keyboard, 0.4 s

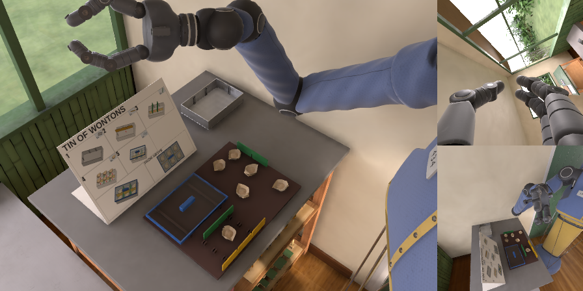R -243 419 641, -96 -11 -24, 3 86 -52, 22, tips 0 -23 176, 15 21 178, -15 21 178. Base. Camera 1171, 0 74 67, 100 0 0

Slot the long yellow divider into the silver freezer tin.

> a7 f45 w28 k20 e5 l6
